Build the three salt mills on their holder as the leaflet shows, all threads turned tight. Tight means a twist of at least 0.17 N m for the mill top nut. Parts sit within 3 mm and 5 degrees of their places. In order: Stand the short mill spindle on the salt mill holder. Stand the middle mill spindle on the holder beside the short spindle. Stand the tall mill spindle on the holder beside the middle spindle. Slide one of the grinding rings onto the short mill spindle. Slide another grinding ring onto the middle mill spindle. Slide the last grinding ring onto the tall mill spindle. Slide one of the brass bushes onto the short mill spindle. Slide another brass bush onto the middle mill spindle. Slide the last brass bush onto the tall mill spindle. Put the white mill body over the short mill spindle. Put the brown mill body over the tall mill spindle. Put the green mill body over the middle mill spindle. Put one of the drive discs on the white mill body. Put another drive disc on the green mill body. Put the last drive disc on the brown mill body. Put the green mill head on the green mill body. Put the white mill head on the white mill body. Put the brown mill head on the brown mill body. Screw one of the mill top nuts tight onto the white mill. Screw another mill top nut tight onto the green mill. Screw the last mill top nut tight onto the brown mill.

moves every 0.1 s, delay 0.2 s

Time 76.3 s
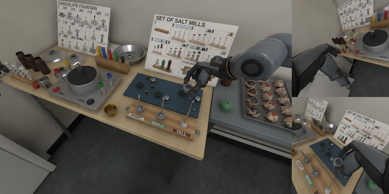C549 R540585339460591496496503600018t517522624i525568625m506545565r487542557e622525256 L388571328500600500548500412096t517513622i529394623m506393625r482393621e381523219 E500549

R501488469499495500500i499490497
R501503481499497500500
R500506493499498500500t502508499i499492499m500500499
Rt502505499i499495499
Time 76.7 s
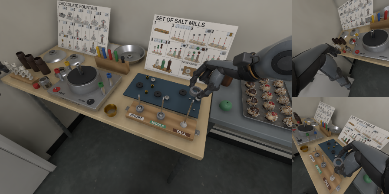C548 R540577325460591493488503599018t516523623i525568624m506545564r486543556e624525241 L388571328500600500548500412096t517513622i529394623m506393625r482393621e381523219 E500549

Rt502503499i499496499m500500501r500500502
R500500499t502504500m500499503r500499502
R500501499r500499503
R500510498m500500503
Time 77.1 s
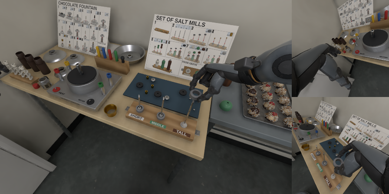C549 R540578323460591491486504599019t517522623i525569625m506545564r486543557e624526239 L388571328500600500548500412096t517513622i529394623m506393625r482393621e381523219 E500549

R499521498
R499532499
R500541499
R500545499t501505499
